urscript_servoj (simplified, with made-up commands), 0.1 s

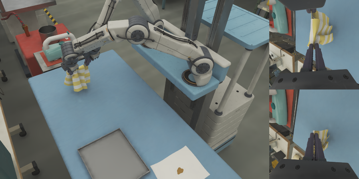R joints -9 22 122 -47 42 31, 663 -247 996, 13 -48 -87, -23 84 -50, 2. L joints -29 54 61 35 55 24, 767 -219 998, -3 -52 -85, -23 83 -51, 6. Torso joints 731. Camera 970 710 1745, -39 -60 -70, -84 54 0
right: servoj([-0.1536, 0.3827, 2.1345, -0.8175, 0.7417, 0.5328])
right: rq_move(248)
left: servoj([-0.5109, 0.9439, 1.0594, 0.6097, 0.9678, 0.4214])
left: rq_move(236)
set_torso([0.731])

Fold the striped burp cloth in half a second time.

right: servoj([-0.0681, 0.3331, 2.2179, -0.9328, 0.6216, 0.4430])
right: rq_move(255)
left: servoj([-0.5560, 0.8806, 1.1848, 0.5996, 0.8160, 0.5629])
left: rq_move(232)
